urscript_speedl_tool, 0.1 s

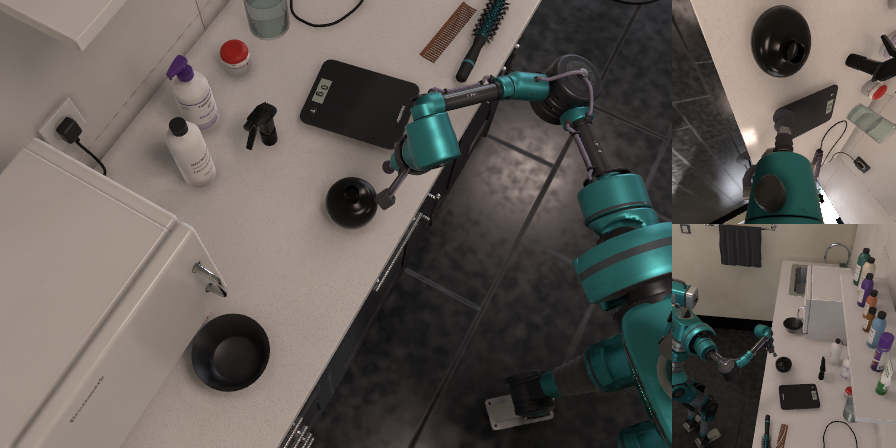R 67 1070 565, -33 90 27, -89 -40 24, 40. Camera 1220, -2 92 39, 100 3 0

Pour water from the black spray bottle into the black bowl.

speedl(in_tool([0.095, 0.072, 0.099, -0.32, -0.22, -0.93]), a=5)
rq_move(0)
